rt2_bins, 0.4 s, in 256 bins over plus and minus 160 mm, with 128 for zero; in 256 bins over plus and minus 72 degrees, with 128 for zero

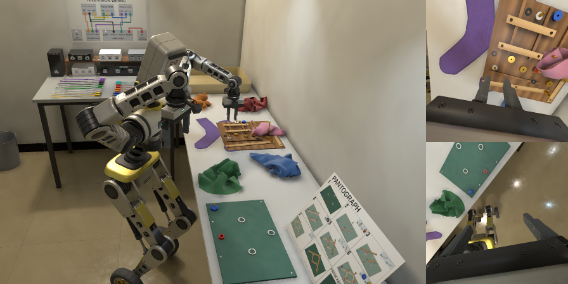R 331 -269 423, 0 0 -100, 0 -100 0, 110. L 228 486 144, 0 0 -100, 79 61 0, 28. Base. Camera 853 -1127 999, -36 78 -51, 90 44 5

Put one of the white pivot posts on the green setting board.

0 128 128 128 128 128 128 0 128 121 74 128 128 128 190 128 128 128
